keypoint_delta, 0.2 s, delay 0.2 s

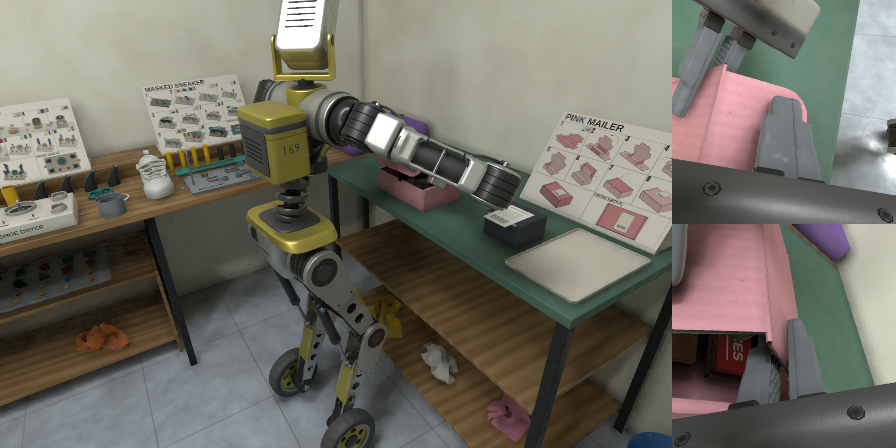R 284 511 1273, -10 30 95, 49 -82 31, 8. L 208 492 1233, 56 72 -42, -80 34 -49, 0. Base. Camera 642, -3 48 87, 100 6 0

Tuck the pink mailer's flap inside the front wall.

R498499500503492504496505499 L525517516501501500501501500 B500500500
